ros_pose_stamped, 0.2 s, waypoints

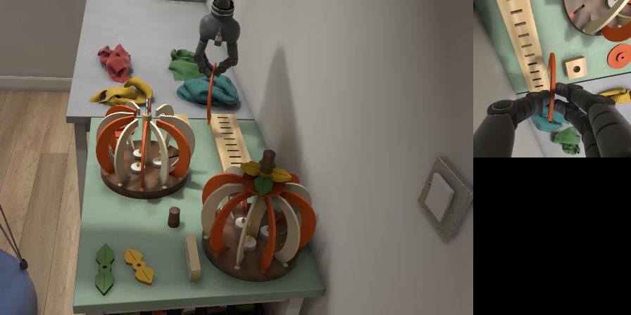R 835 100 235, 1 18 -98, -97 26 4, 0, tips 0 -12 176, 15 11 177, -15 10 178. Base. Camera 579 -1171 830, 23 79 -57, 97 -19 13
pose: {position: {x: 0.8354, y: 0.0996, z: 0.2346}, orientation: {x: -0.605, y: 0.791, z: 0.069, w: 0.058}}
gripper: {position: 0.0000}
thumb: {thumb_x: 0.0000, thumb_y: -0.0117, thumb_z: 0.1758}
index: {index_x: 0.0152, index_y: 0.0109, index_z: 0.1774}
middle: {middle_x: -0.0152, middle_y: 0.0100, middle_z: 0.1778}
base: {forward: 0.0000, left: 0.0000, turn_left: 0.000}

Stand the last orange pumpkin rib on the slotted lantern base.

pose: {position: {x: 0.8112, y: 0.0699, z: 0.2330}, orientation: {x: -0.764, y: 0.638, z: 0.084, w: 0.038}}
thumb: {thumb_x: 0.0000, thumb_y: 0.0124, thumb_z: 0.1621}
index: {index_x: 0.0152, index_y: -0.0080, index_z: 0.1684}
middle: {middle_x: -0.0152, middle_y: -0.0102, middle_z: 0.1686}
base: {forward: 0.0000, left: -0.0001, turn_left: 0.000}
